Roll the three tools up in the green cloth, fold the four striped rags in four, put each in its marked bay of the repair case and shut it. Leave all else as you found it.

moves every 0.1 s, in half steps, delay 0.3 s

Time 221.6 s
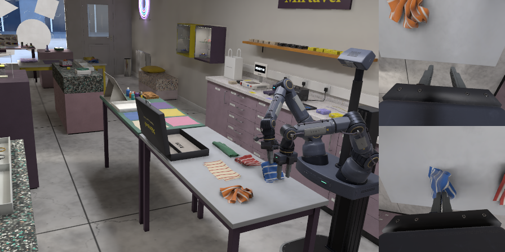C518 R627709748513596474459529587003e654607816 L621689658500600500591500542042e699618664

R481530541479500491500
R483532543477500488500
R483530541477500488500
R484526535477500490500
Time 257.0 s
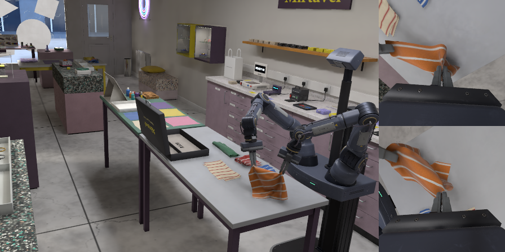C518 R595696707516596478402513486002e614626791 L627696684474596508588527460004e709604657

R528542536 L528542536500500498500
R526542532502500498500 L526540534
R522534528502500498500 L522534528500500498500
R518528523 L517528521
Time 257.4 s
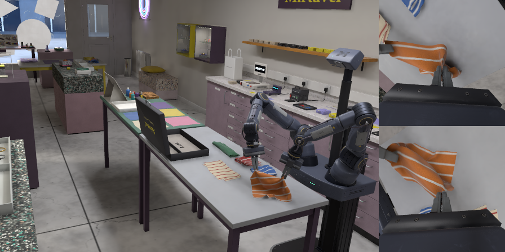C518 R599705713517596478402515486002e613626797 L632705691475596509588526461004e706605658

R513520519 L515522517
R507510511 L509510511
L504502504
L502500500502498500500
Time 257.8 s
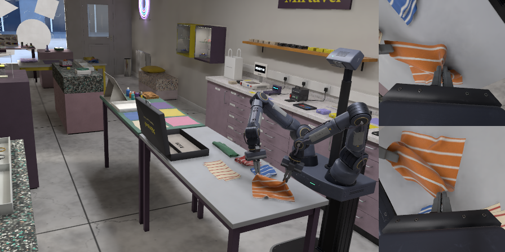C518 R604713720519596479402516486002e614627801 L637713697477597509588525461004e701606659

hold
L502498500500500500500
hold
hold
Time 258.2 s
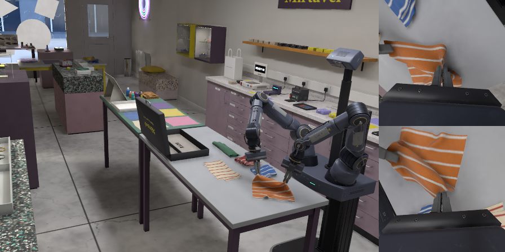C518 R605714721519596479402516487002e614627802 L637714698477597509589525461004e700606660

L500498500500500500534
hold
hold
hold
hold
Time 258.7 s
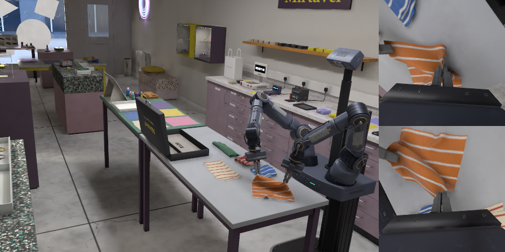C518 R605714720519596479402516486002e614627802 L637714698477597509589525461004e700606660

hold
hold
hold
hold
